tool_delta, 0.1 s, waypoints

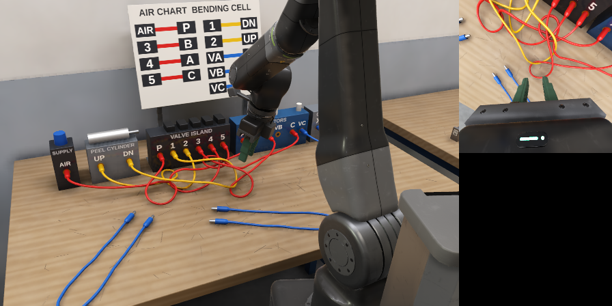R 53 512 939, -22 97 13, 49 0 87, 28. Base. Camera 642, 1 48 88, 100 -2 0

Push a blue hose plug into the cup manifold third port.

R492410501504500485501 B500500500
